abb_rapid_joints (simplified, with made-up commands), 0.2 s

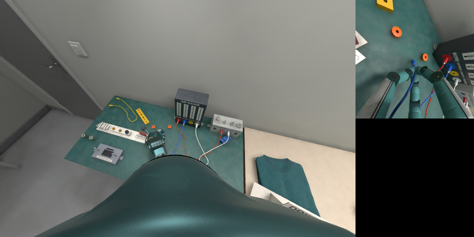R joints -20 -7 113 10 -67 90, 471 79 855, 64 -31 -70, -6 -93 36, 0, tips 0 -7 155, 7 4 154, -5 3 155. Torso joints 716. Base. Camera 100 -5 1598, 55 -4 -83, -7 -100 0
MoveAbsJ [-19.6,-7.2,112.5,10.0,-66.7,90.4], v10, fine, tool0;
g_MoveTo 0.0;
Set_thumb [0.0,-6.6,154.9];
Set_index [6.5,3.8,153.8];
Set_middle [-5.1,2.9,154.8];
Set_torso [715.8];
Set_base [0.0,0.0,0.0];

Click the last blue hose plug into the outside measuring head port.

MoveAbsJ [-22.9,-9.7,109.2,7.2,-59.5,92.4], v150, fine, tool0;
g_MoveTo 11.6;
Set_thumb [0.0,11.4,144.9];
Set_index [-11.5,-6.3,141.8];
Set_middle [15.0,-9.1,140.8];
